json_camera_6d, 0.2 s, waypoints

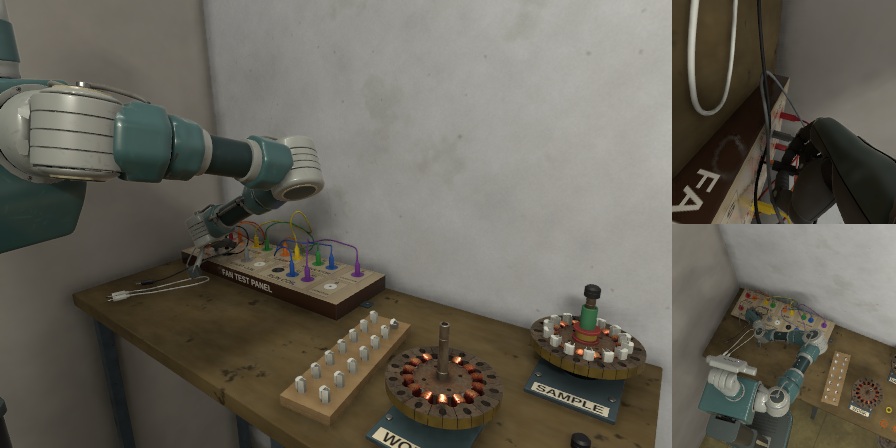R -300 55 1178, 46 24 85, -84 -18 51, 2, tips 18 34 106, 18 57 108, 6 45 63, -10 43 56, -22 42 51. Base. Camera 439, -3 -96 -28
{"arm": {"position": [-0.300, 0.055, 1.178], "rotation": [-0.274, 0.955, -0.115, -0.842, -0.180, 0.508], "gripper": 0.002, "thumb": [0.018, 0.034, 0.106], "index": [0.018, 0.057, 0.108], "middle": [0.006, 0.045, 0.063], "ring": [-0.010, 0.043, 0.056], "little": [-0.022, 0.042, 0.051]}, "base": [0.000, 0.000, 0.000]}

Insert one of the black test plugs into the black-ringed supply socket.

{"arm": {"position": [-0.300, 0.058, 1.167], "rotation": [-0.274, 0.955, -0.115, -0.842, -0.180, 0.508], "gripper": 0.000, "thumb": [0.018, 0.039, 0.103], "index": [0.019, 0.051, 0.105], "middle": [0.006, 0.045, 0.063], "ring": [-0.010, 0.043, 0.057], "little": [-0.022, 0.042, 0.051]}, "base": [0.000, 0.000, 0.000]}
